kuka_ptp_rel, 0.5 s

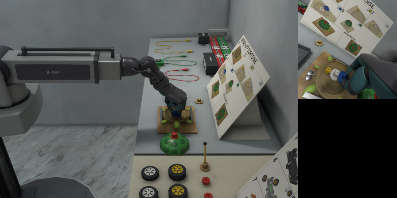R joints 6 85 59 -8 -52 19, 688 -64 57, -3 6 -100, 93 -35 -5, 0, tips 15 33 122, 16 63 122, 7 34 78, -9 29 71, -18 31 62. Torso joints 585. Base. Camera 442 -1079 744, 11 85 -51, 99 -16 -5

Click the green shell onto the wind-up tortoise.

GRIP(12.6)
SET_thumb({thumb_x -0.1, thumb_y -6.0, thumb_z 0.0})
SET_index({index_x -0.2, index_y 5.1, index_z 0.2})
SET_middle({middle_x 0.0, middle_y 2.2, middle_z 7.7})
SET_ring({ring_x -0.5, ring_y 1.8, ring_z 7.2})
SET_little({little_x -0.5, little_y 1.5, little_z 6.1})
